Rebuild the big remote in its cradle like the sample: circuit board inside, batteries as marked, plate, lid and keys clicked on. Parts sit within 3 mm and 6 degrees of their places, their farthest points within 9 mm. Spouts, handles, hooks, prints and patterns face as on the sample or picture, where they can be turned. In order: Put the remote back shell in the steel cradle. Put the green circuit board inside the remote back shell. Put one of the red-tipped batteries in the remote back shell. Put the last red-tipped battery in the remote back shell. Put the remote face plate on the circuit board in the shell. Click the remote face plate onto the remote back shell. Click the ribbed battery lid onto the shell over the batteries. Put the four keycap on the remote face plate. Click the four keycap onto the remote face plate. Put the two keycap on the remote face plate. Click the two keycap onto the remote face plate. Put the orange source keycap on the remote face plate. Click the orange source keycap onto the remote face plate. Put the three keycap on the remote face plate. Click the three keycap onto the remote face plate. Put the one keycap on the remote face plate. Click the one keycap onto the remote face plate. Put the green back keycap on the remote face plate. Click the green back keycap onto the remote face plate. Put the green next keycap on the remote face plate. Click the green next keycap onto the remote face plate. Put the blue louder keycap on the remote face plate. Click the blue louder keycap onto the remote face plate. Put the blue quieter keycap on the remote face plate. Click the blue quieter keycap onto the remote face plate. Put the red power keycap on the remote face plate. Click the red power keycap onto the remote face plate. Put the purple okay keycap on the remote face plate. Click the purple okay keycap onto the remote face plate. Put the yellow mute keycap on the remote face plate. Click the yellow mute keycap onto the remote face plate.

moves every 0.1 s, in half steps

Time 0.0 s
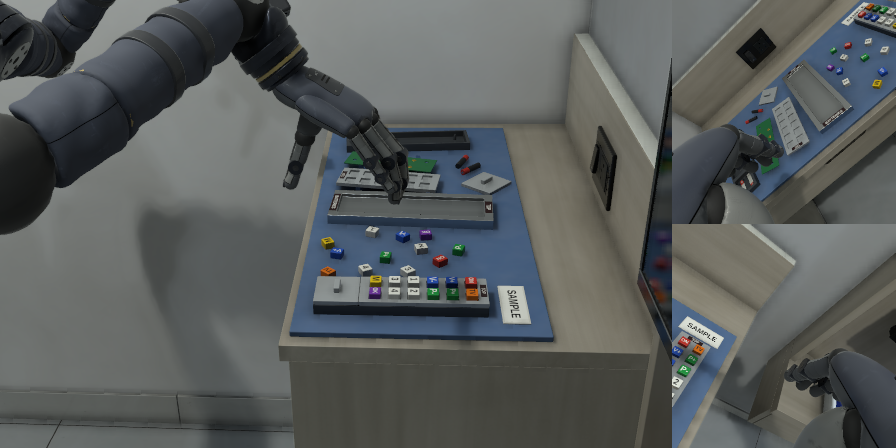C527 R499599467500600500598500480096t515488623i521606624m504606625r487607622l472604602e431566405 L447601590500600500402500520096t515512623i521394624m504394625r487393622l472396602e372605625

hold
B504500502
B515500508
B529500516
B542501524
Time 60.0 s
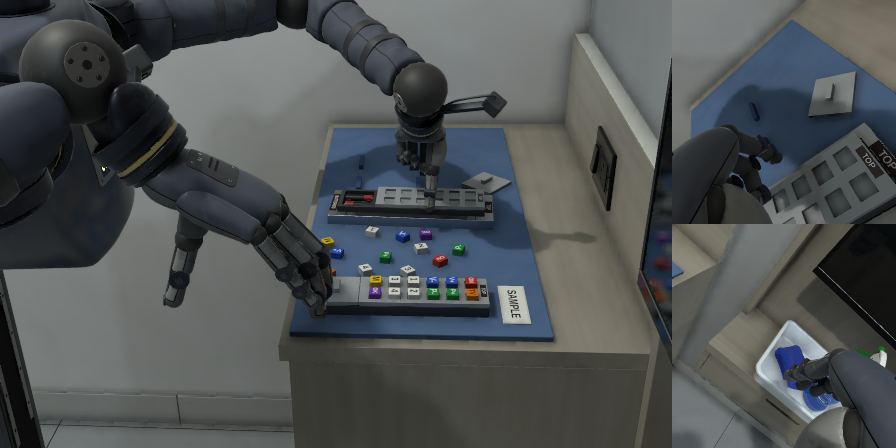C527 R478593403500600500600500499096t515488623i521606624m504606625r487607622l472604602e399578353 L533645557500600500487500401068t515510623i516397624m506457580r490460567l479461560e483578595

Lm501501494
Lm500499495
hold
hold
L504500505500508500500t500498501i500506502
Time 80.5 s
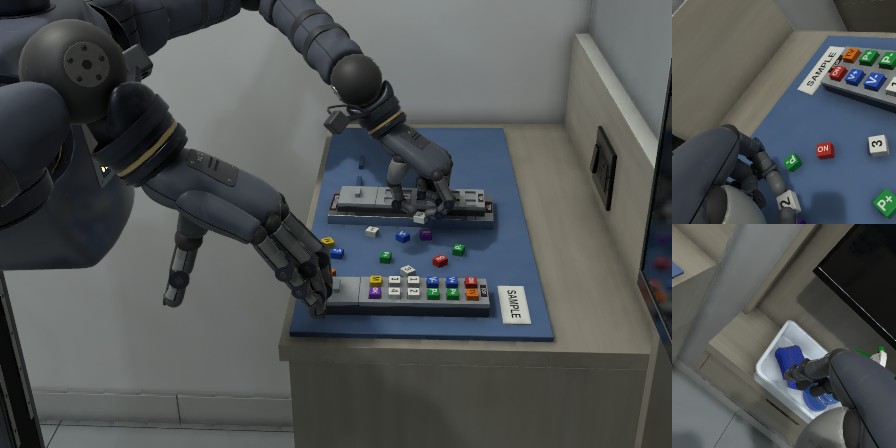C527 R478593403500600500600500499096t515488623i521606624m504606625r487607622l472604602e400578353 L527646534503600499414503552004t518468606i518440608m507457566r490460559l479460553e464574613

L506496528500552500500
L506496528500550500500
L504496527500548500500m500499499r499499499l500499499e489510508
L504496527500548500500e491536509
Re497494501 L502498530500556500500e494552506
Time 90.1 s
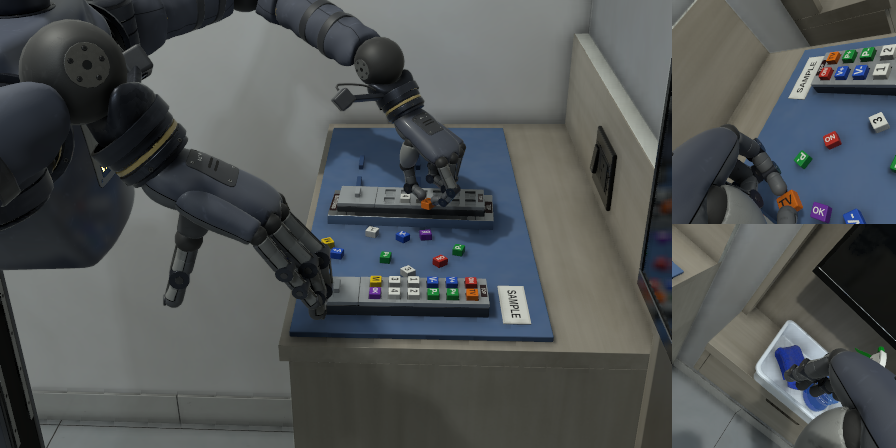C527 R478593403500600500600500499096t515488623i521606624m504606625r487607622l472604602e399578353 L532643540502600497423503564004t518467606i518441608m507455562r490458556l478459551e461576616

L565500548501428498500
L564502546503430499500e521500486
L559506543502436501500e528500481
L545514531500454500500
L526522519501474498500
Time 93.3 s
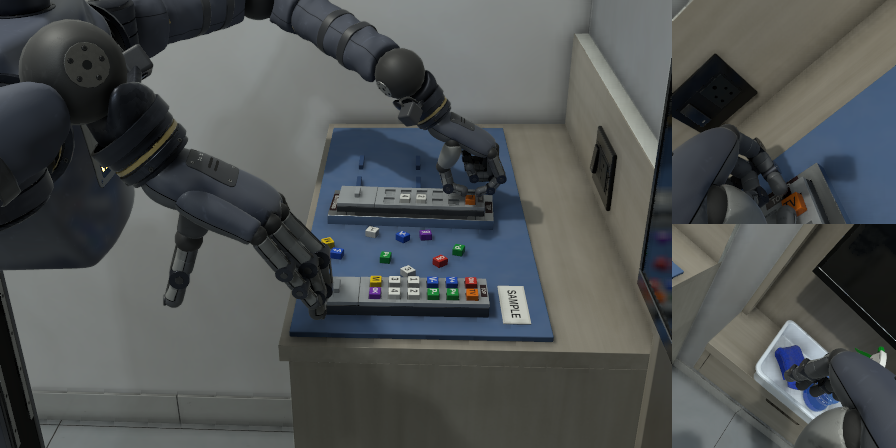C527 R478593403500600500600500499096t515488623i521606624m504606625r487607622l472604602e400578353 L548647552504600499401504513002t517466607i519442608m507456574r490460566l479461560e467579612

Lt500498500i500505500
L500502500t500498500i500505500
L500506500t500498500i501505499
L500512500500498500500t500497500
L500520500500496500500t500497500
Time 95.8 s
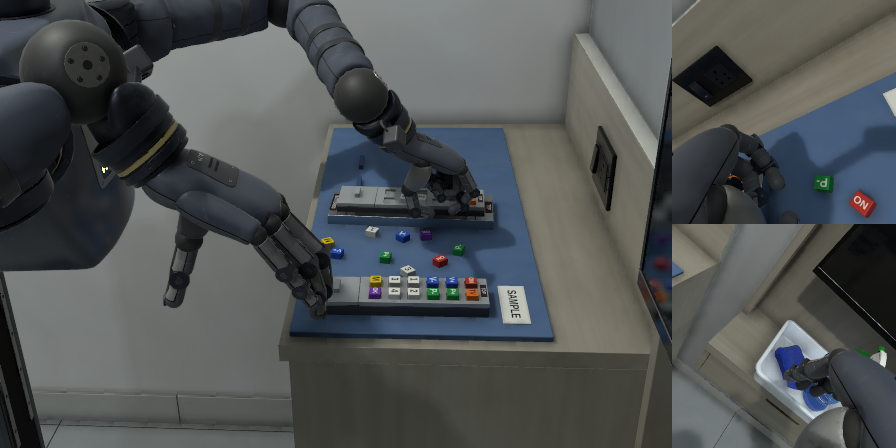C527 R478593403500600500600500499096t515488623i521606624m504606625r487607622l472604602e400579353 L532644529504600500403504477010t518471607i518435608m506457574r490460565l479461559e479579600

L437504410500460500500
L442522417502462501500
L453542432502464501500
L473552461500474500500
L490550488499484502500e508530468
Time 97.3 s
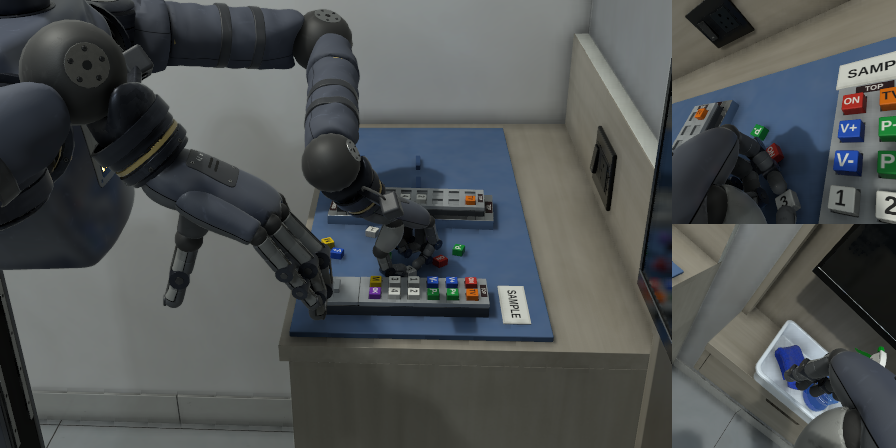C527 R478593403500600500600500499096t515488623i521606624m504606625r487607622l472604602e399578353 L520655512503600502416503446003t517466606i519440608m506457574r490460566l479461560e492591576

L499500502t500502499i500501499
Lt500499498i500503497m500499499r500499499l500500499
L500498500m501500497r500500497l501500497
L500480500500504500500
L500458504500508500500t501496498i501505498m500500497r500500497l501500497
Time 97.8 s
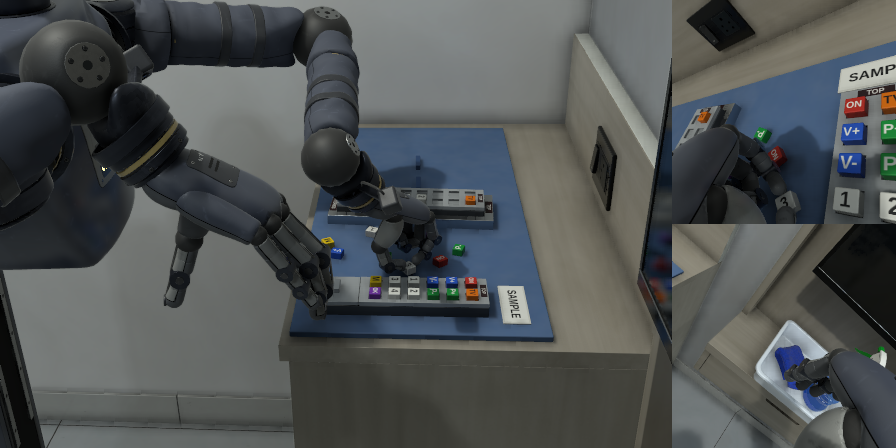C527 R478593403500600500600500499096t515488623i521606624m504606625r487607622l472604602e399578353 L520653512503600502415503448003t518467606i518441607m507457571r491460563l479461557e492590576

L501444523500518500500i501506498m500500497r500500497l500500498
L502442547500528500500t500495498i501507498m500500497l500500498
L504462573500534500500i501507497m500500497r500500497l500500498e449460595
L507484592500534500500e428470609
Re500502500 L508498600500534500500t500494497m500500497r499499498l500499498e414478610
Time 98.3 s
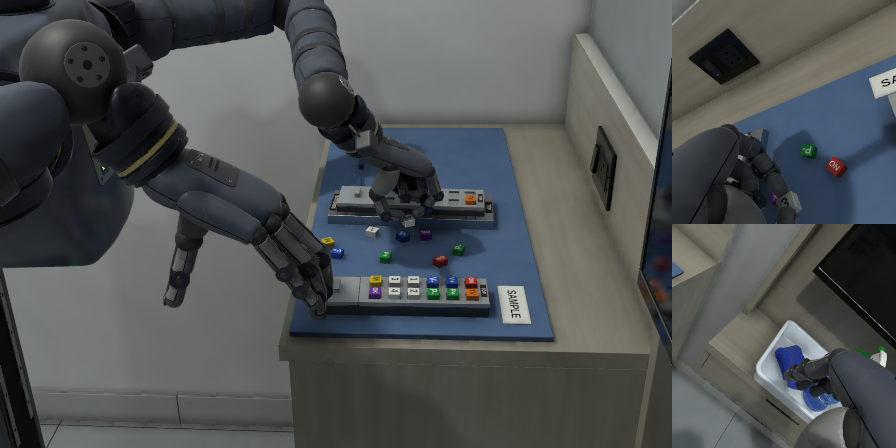C527 R478593403500600500600500499096t515488623i521606624m504606625r487607622l472604602e399578353 L522643529503600501404503473003t518467606i518441608m506457567r491460559l479460554e482580597

L506500599498536499500e400486603
L506500599500536500500e394488593
L506498599500534500500m500499498r500499498l500499498
L507502597500532500500
L508506588500530500500
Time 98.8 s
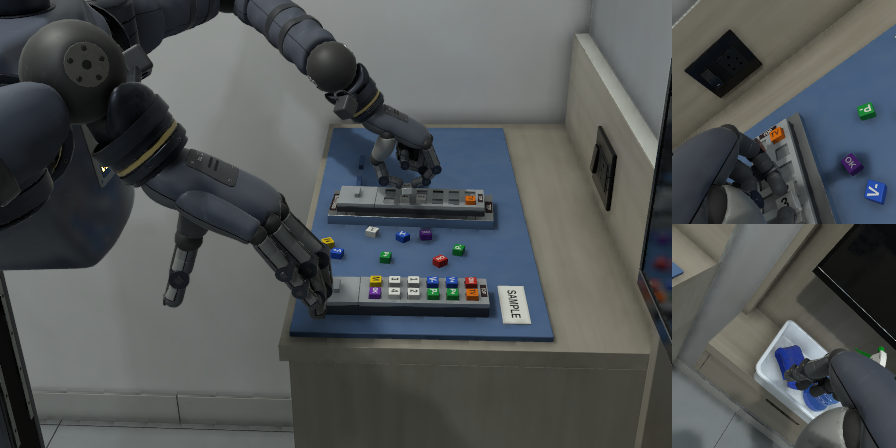C527 R478593403500600500600500499096t515488623i521606624m504606625r487607622l472604602e400578353 L524643555503600500400503505003t518467607i518441608m507456563r490459556l478459551e454578620

L505514564500522500500m500499499r500498499
L504520536500512500500
L501516514
hold
hold
hold
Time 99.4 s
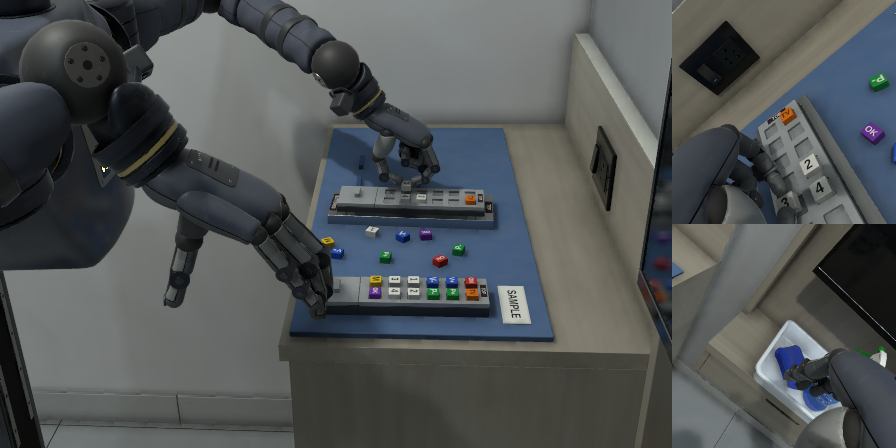C527 R478593403500600500600500499096t515488623i521606624m504606625r487607622l472604602e400578353 L524646562503600500401503513004t518467607i518441608m506455562r490457556l478459551e445578624

L498504499500496500500
L499508497500494500500
L499510497
L500512500500498500500
hold
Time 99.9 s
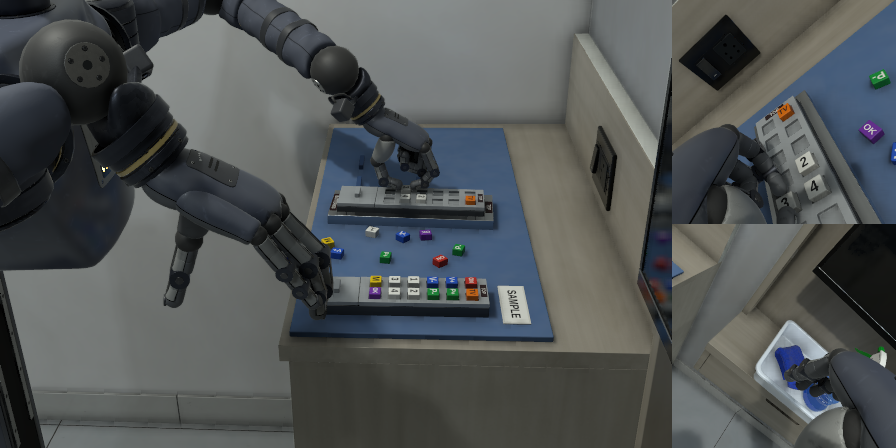C527 R478593403500600500600500499096t515488623i521606624m504606625r487607622l472604602e400578353 L524648562503600500401503510004t517467606i518441608m506455562r490457556l478459551e446579623

L500504500
hold
hold
Lt500497498i501504498
L500502500t500500501i500501500
Lt500502500i500499500
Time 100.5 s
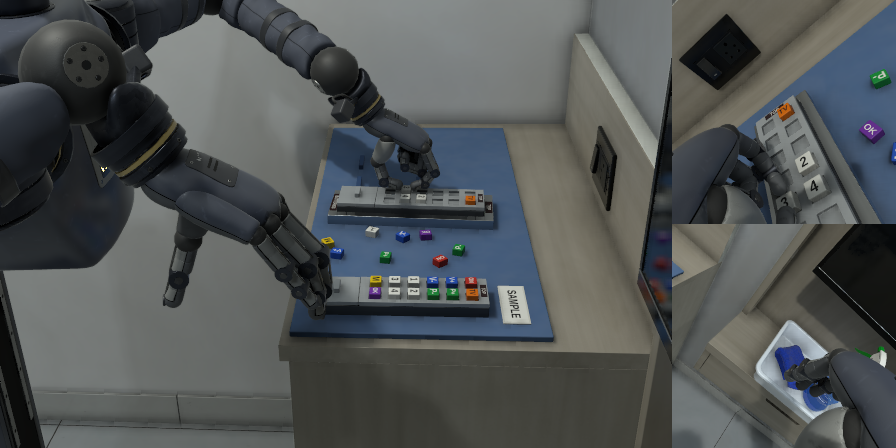C527 R478593403500600500600500499096t515488623i521606624m504606625r487607622l472604602e400578353 L524648562503600500401503510004t517467606i518441608m506455562r490457556l478459551e446579623

L500500500t500504501i499497500
L500494500
L500488500t500501500i499496500m500501502r500501502l500501501
Lm500501507r500501504l500501503
L500496500m500502507
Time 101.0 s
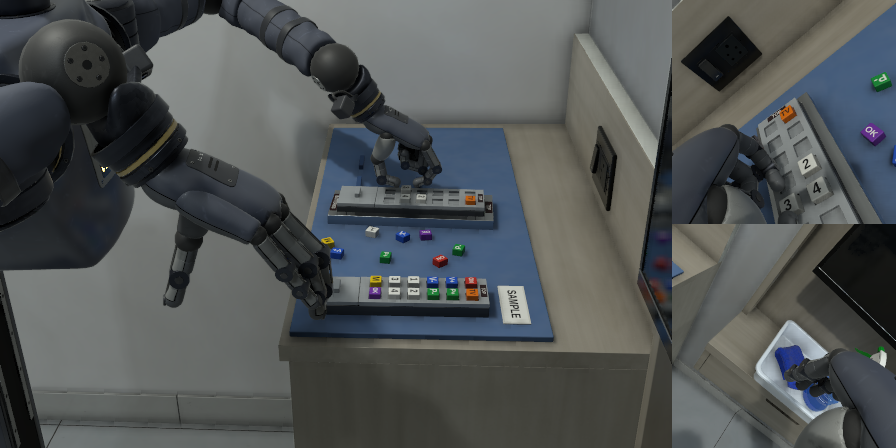C527 R478593403500600500600500499096t515488623i521606624m504606625r487607622l472604602e400578353 L524647562503600500401503510009t517470607i518437608m507456565r490458558l478459552e446579623

Lm500501507r500501506l501501506
Lm500500505r500500504
Lt500496500i501505500m500499504r500501506l501501505
L501500503t500495500
Li501506500r500501502
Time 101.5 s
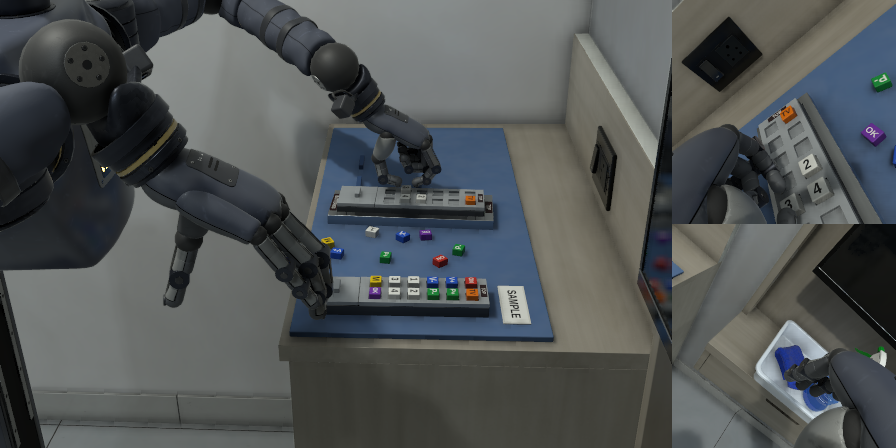C527 R478593403500600500600500499096t515488623i521606624m504606625r487607622l472604602e400578353 L524647562503600500401503510004t517467607i518440608m507456574r490460566l479461560e446579623

Li500506500
Lt500499500i500506500
L500502500t500499500i501506499
L500506500t500498500
L500512500t500497500
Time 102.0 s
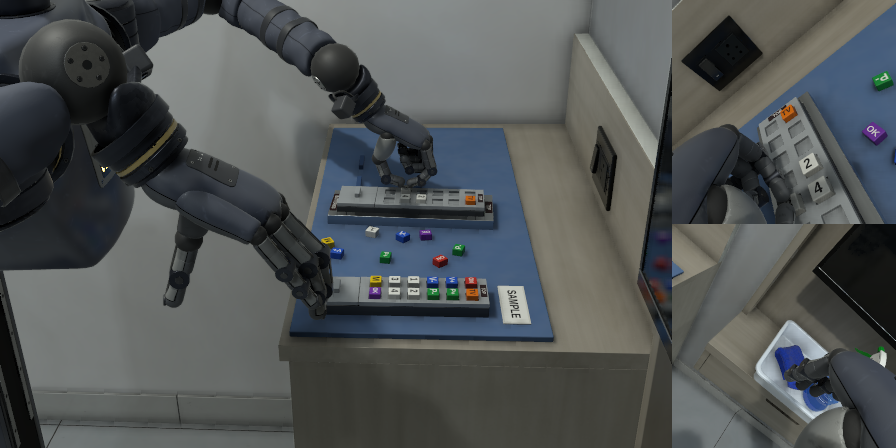C527 R478593403500600500600500499096t515488623i521606624m504606625r487607622l472604602e400578353 L524647562503600500401503510000t517464607i519448608m507456574r490460566l479461560e446579623

L499518502500498500500t500496500
L497526501t500496500
L496536500500498500500
L495542502t501498502
L496544503500498504500
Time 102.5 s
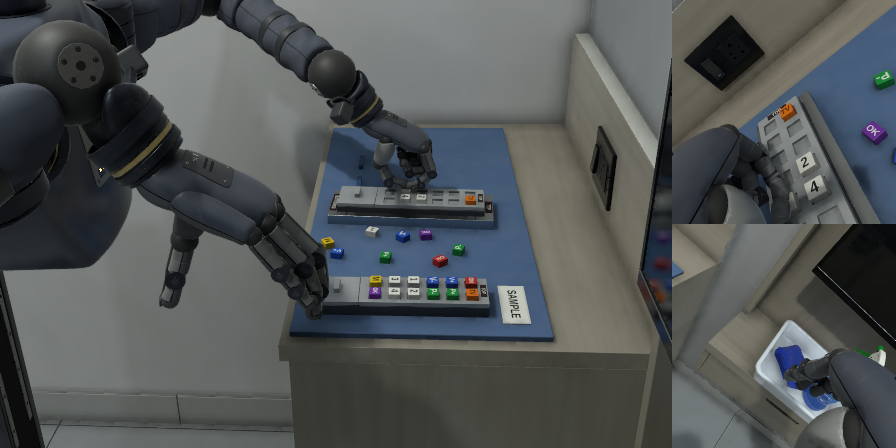C527 R477593403500600500600500500096t515488623i521606624m504606625r487607622l472604602e399578353 L524649562506600499401506508000t516459604i520448605m507456574r490460566l479461560e446580623

L496546503
L496542503e512502495
L498522504502502505500t501504503i499497503
L499502502502504505500t501501502i499500502m500500499r500500499l500500499
L499498502t502499500i500502500m500500497r500500497l500500497
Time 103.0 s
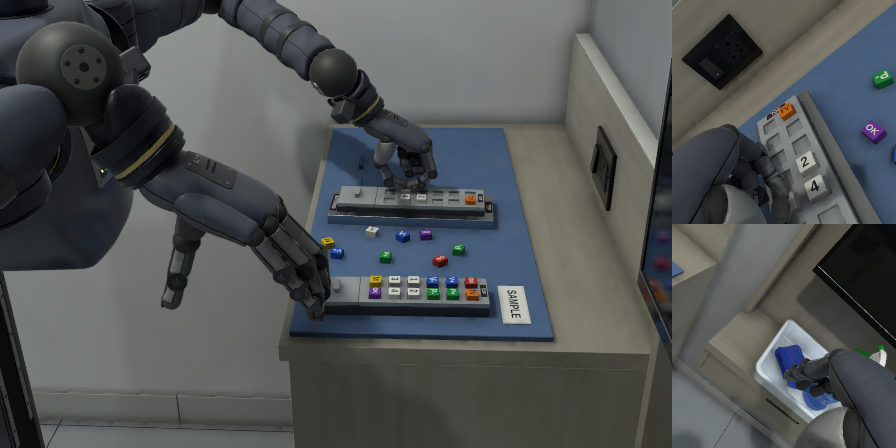C527 R478594403500600500600500499096t515488623i521606624m504606625r487607622l472604602e399579353 L524648562504600500400504509000t517460604i519448606m507456574r490460566l479461560e446579623

L499498502t502497499i501504499l501500497
Lt501496498m500500497r500500497
Lt501496498m500500497r500500497l501499497
L499498497l500500498
L498490495500502500500t500499500i499499500m500501500r499500500l500500499
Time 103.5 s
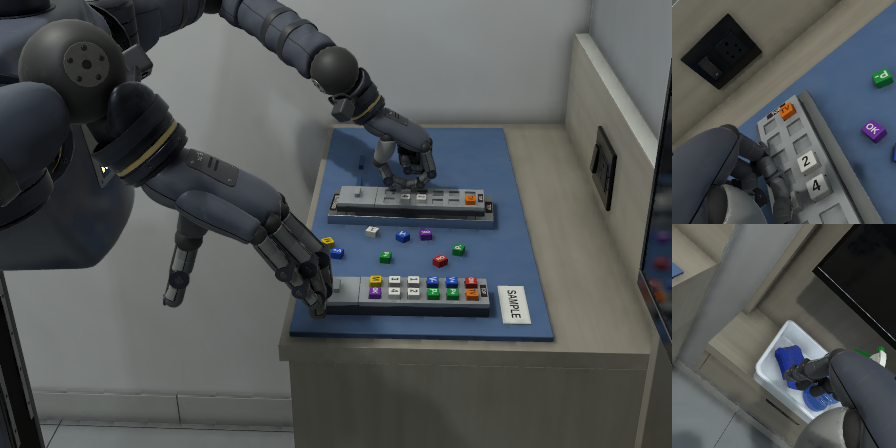C527 R478593403500600500600500499096t515488623i521606624m504606625r487607622l472604602e400578353 L524648562503600500400503509000t518460605i520449606m507456569r491460561l479460555e446579623

L494482490500504500500t500507501i499492501m500501503r500500502l500500502
L482484474500510500500t500511501i498486501m500500505r500500504l500500504
L472492460500520500500t500511501i498488501m500500502r500499504
L466502450500526500500m500500502r500500502
L462506444500528500500r500500501l500500501
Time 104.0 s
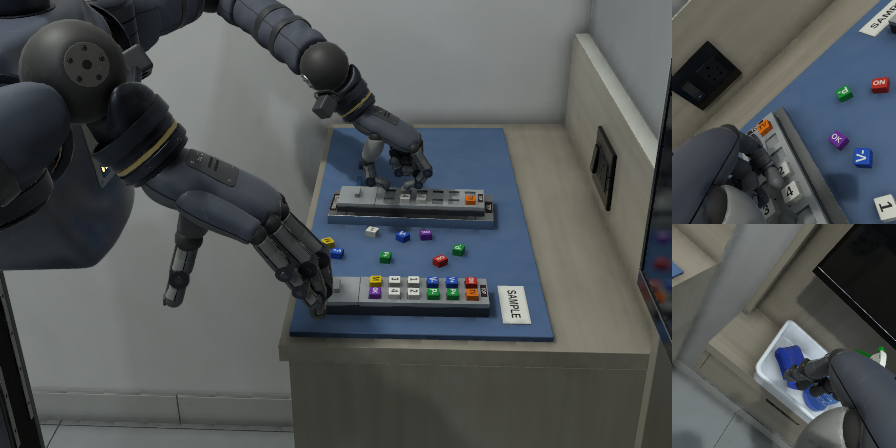C527 R478593403500600500600500499096t515488623i521606624m504606625r487607622l472604602e400578353 L519645554503600499403503523010t518471606i517435608m507457573r490460565l479461559e446578623

L461512441500528500500r500500501
L463518446500528500500
L472530460499526502500
L482538474499522502500e514504494
L492538489500512500500
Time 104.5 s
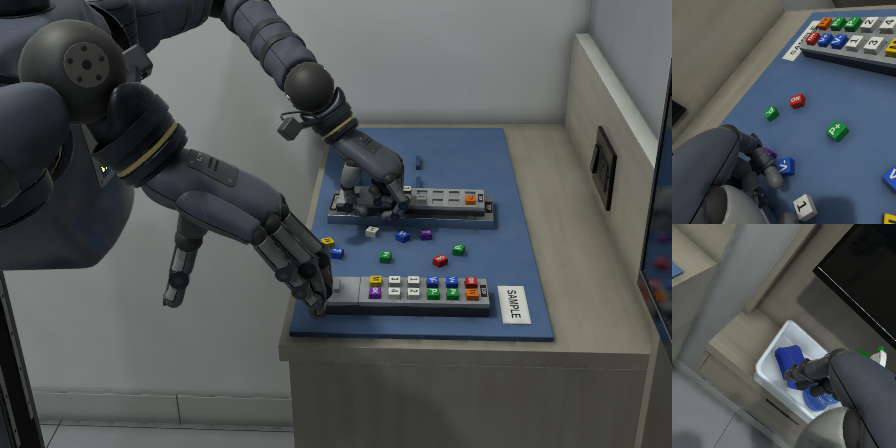C527 R478593403500600500600500499096t515488623i521606624m504606625r487607622l472604602e400578353 L510652542503600499411503546011t518472606i517434608m507457574r490460566l479461559e450580622

L497528496
L498516499
hold
hold
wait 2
L502500501500498500500t500495500i501505500
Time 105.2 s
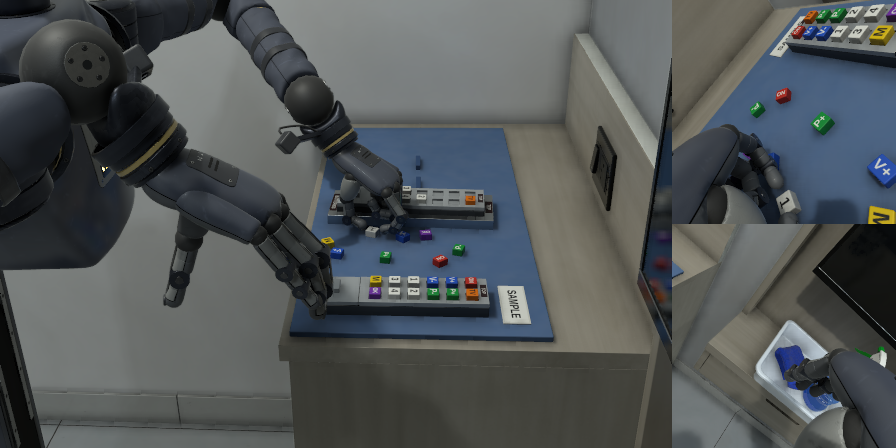C527 R478593403500600500600500499096t515488623i521606624m504606625r487607622l472604602e400578353 L510655542503600499412503547011t518472606i517434608m507457574r490460566l479461559e451581621

L502500501500494500500
Li501505500
Li500505500
Lt500503500i500501500
L500500500t500500499i500502499r500500499
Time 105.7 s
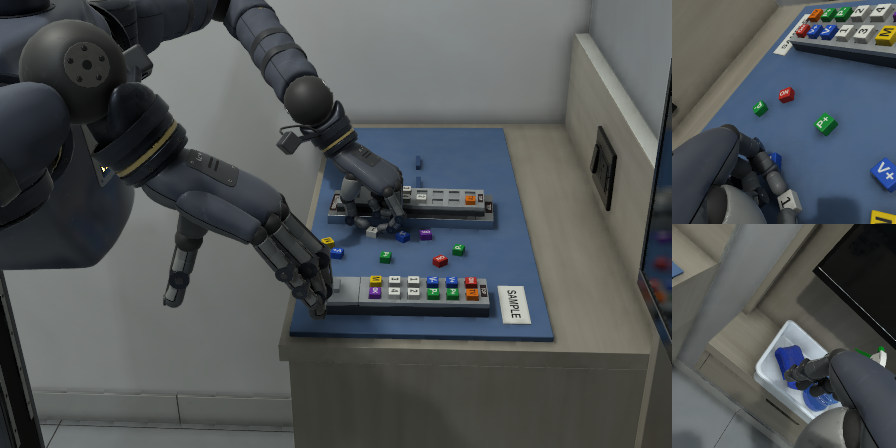C527 R478593403500600500600500499096t515488623i521606624m504606625r487607622l472604602e400578353 L510655542503600499411503545006t518469606i518440608m507457574r490460566l479461559e451582621

Lt500498498i500502498m500500497r500500497l500500498
L500498500500498500500t500496498i500504498
L500484500500490500500i501505498m500500497r500500497l501500497
L500468500498476499500t500496499i501506498m500500497r500500497
L503458504500454500500t500495498i501507497m500500497r500500497l501499498
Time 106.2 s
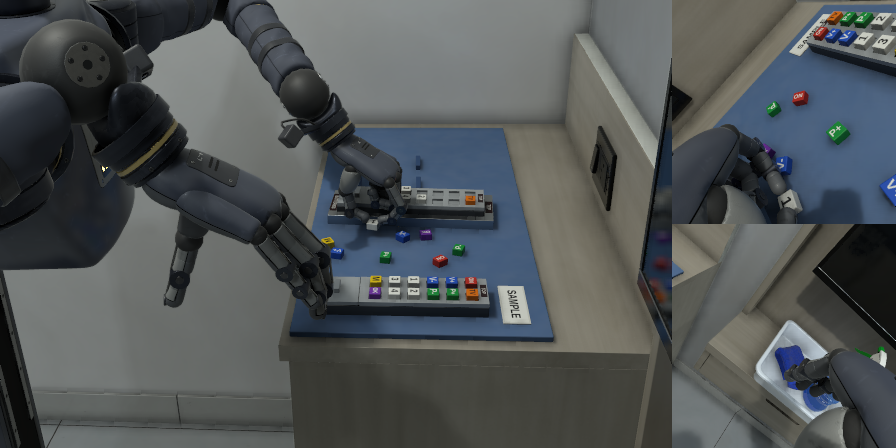C527 R478593403500600500600500499096t515488623i521606624m504606625r487607622l472604602e400578353 L510651542503600499405504532005t518468607i518440608m507457569r490460562l479461556e451581621

L509458509500434500500t500494497i501508496m500500497r500500497l500500498
L518466517500426500500e548496474
L526474523500424500500m500500497r500500497l500500498e556492467
L531482530502422501500
L532490533502422501500m500500497r500499498l500499498
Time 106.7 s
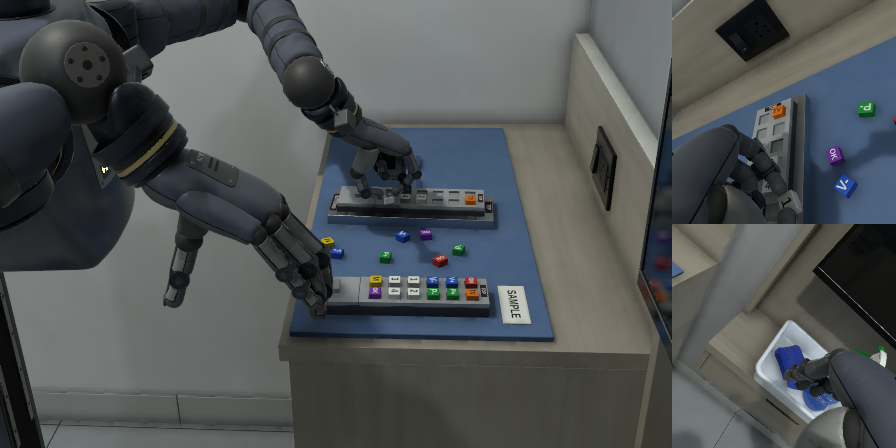C527 R478593403500600500600500499096t515488623i521606624m504606625r487607622l472604602e400579353 L516643548503600501407503464005t518468607i518440608m507457565r491460558l479460553e463581615

L532494533500422500500
L534494534500422500500
L534496534502422501500i501507497m500499499r499499499l500499499e548502457
L532496533502422501500e546498456
Re499500502 L533500531502424501500e542486459
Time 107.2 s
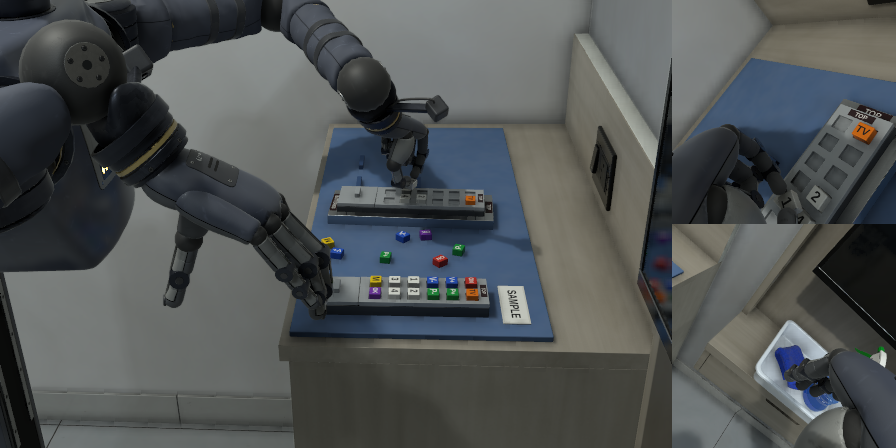C527 R478594403500600500600500499096t515488623i521606624m504606625r487607622l472604602e400579353 L525642557502600503455503411005t518468607i518440608m507456563r490458556l478459552e475582604

L530508529500430500500m500499499r500498499e537476461
L523516521500450500500e529476468
L511526513500470500500e518488480
L503518506500486500500e510492490
L501506503e502498496
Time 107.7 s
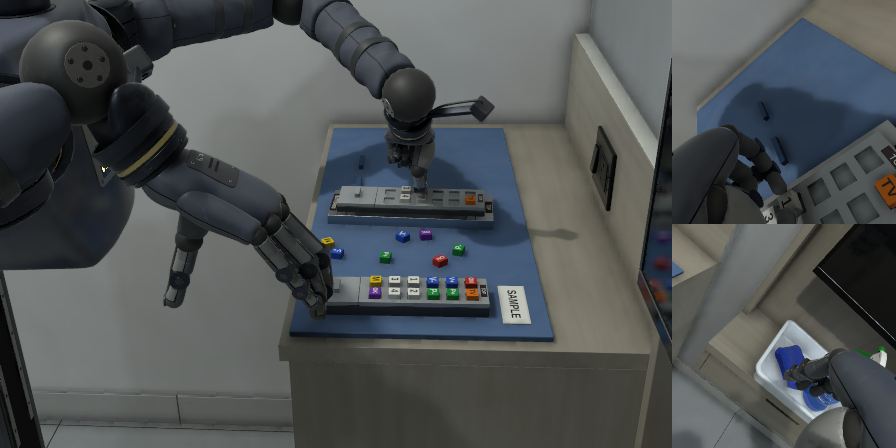C527 R478593403500600500600500499096t515488623i521606624m504606625r487607622l472604602e400578353 L529646561500600503487503401005t518468607i518440608m507455562r490457556l478459551e481578597

hold
hold
L500502500500498500500
L499506502500496500500
L499510502
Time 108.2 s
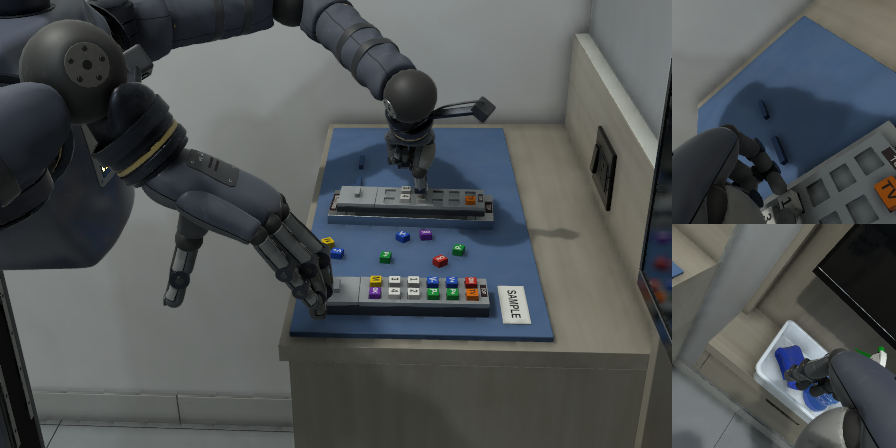C527 R478593403500600500600500499096t515488623i521606624m504606625r487607622l472604602e400578353 L529647561500600503489503401005t518468607i518440608m507455562r490457556l478459551e482578597

L498512499
hold
L500502500
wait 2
Lt500497498i501504498
L500500500t501500500i500501500
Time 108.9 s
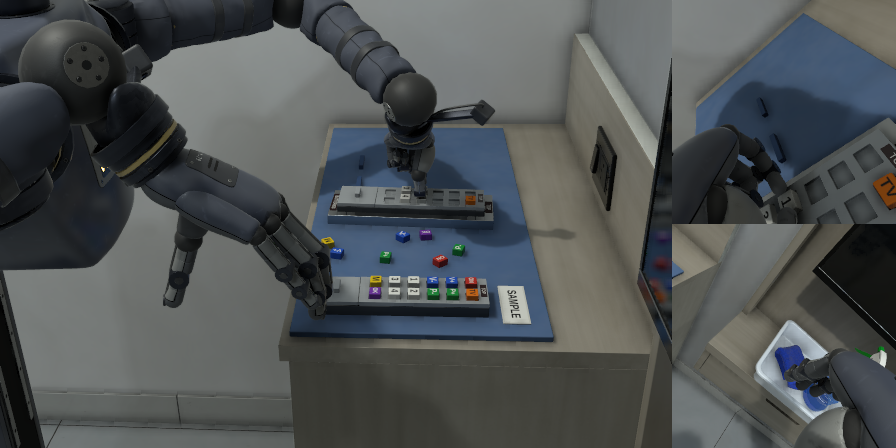C527 R478593403500600500600500499096t515488623i521606624m504606625r487607622l472604602e400578353 L529648561500600503489503401005t518468607i518440608m507455562r490457556l478459551e482579597

Lt500502500i500498500
Lt500504501i500497500
L500494500t500504500i500496500
L500488500
Lt500501500i500498500m500501502r500501502l500500502
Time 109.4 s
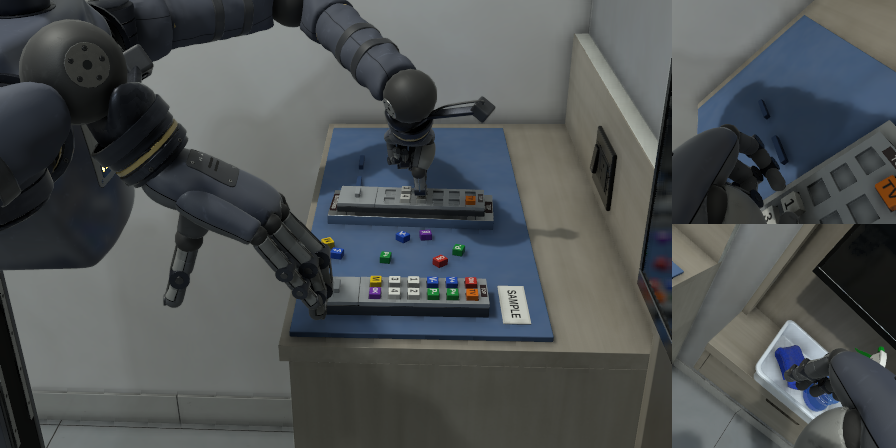C527 R478593403500600500600500499096t515488623i521606624m504606625r487607622l472604602e400578353 L529647561500600503489503401011t518472607i518436608m507455562r490457556l478459551e481578597

Lt500499500m500502507r500502503
Lm500502507r500502507l501502505
Lm500501507r500500504l500501503
Lt499496500i500505500m499499506r500501507l501502506
Lt499495500i500506499
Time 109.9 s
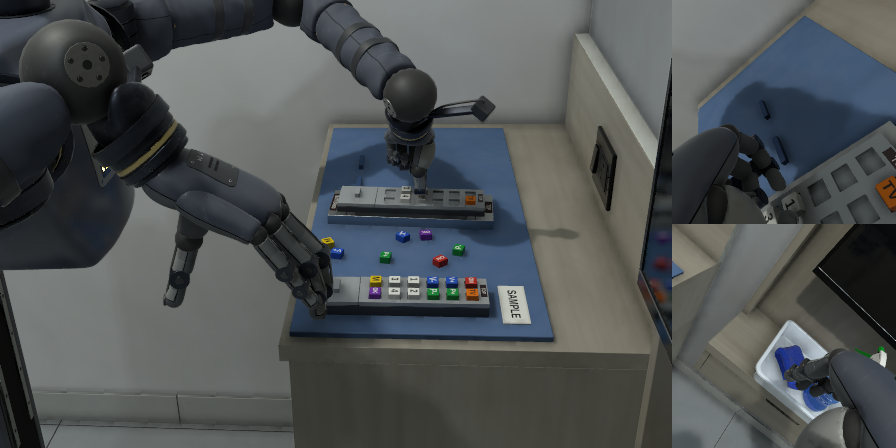C527 R478593403500600500600500499096t515488623i521606624m504606625r487607622l472604602e400578353 L529647561500600503489503401007t517469607i518438609m506457573r490459564l479461558e481578597

L500502500t500496500i501506499r500501503
Li500506500m500500501
Lt500498500i500505500
L500502500i500505500
L498506499t500497499i501505499
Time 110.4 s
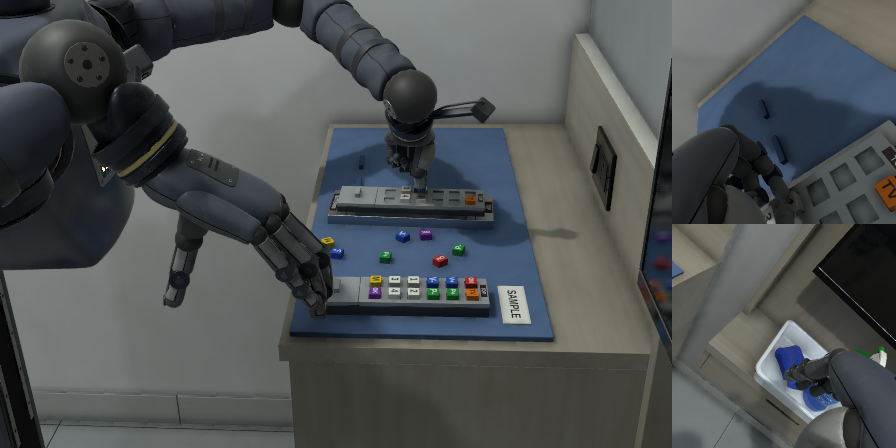C527 R478593403500600500600500499096t515488623i521606624m504606625r487607622l472604602e400578353 L529647561500600503489503401000t517465607i519446608m506457574r490460566l479461560e482578597

L499512497t500497500
L501518498t500497500
L500526500t500497501
L498536499500498500500t500498501
L497542501501498503500t500498502
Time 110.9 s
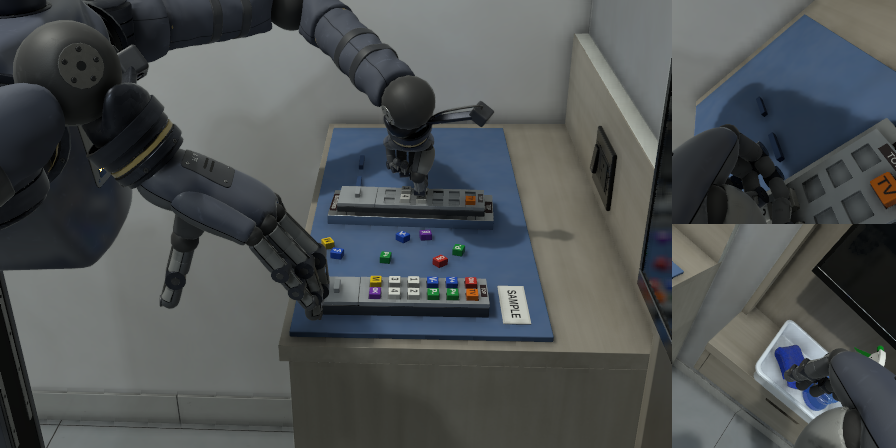C527 R477593403500600500600500499096t515488623i521606624m504606625r487607622l472604602e400578353 L529649561503600504490504401000t517460604i520448605m506456574r490460566l479461560e482580596

L499546502
L499546502
L499542502
L498522504
R509500505 L499502506497502505500i499497503e498488504
